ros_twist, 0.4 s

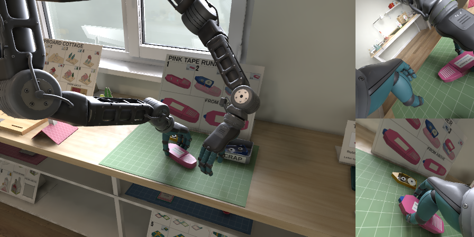R 276 52 21, 0 0 -100, 39 92 0, 44, tips 16 13 124, 22 73 125, 4 72 124, -13 72 121. L 437 -30 62, 0 0 -100, 46 89 0, 56, tips 15 -11 124, 21 -83 126, 4 -82 125, -12 -83 121. Base. Camera 572 -697 593, -31 82 -48, 93 37 2

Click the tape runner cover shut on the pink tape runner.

right_twist: {linear: {x: 0.000, y: -0.001, z: 0.012}, angular: {x: 0.00, y: 0.00, z: 0.00}}
right_gripper: {position: 0.029}
right_thumb: {thumb_x: 0.000, thumb_y: 0.000, thumb_z: 0.000}
right_index: {index_x: 0.000, index_y: 0.000, index_z: 0.000}
right_middle: {middle_x: 0.000, middle_y: 0.000, middle_z: 0.000}
right_ring: {ring_x: 0.000, ring_y: 0.000, ring_z: 0.000}
left_twist: {linear: {x: 0.000, y: 0.000, z: 0.000}, angular: {x: 0.00, y: 0.00, z: 0.00}}
left_gripper: {position: 0.056}
left_thumb: {thumb_x: 0.000, thumb_y: 0.000, thumb_z: 0.000}
left_index: {index_x: 0.000, index_y: 0.000, index_z: 0.000}
left_middle: {middle_x: 0.000, middle_y: 0.000, middle_z: 0.000}
left_ring: {ring_x: 0.000, ring_y: 0.000, ring_z: 0.000}
cmd_vel: {linear: {x: 0.000, y: 0.000}, angular: {z: 0.000}}
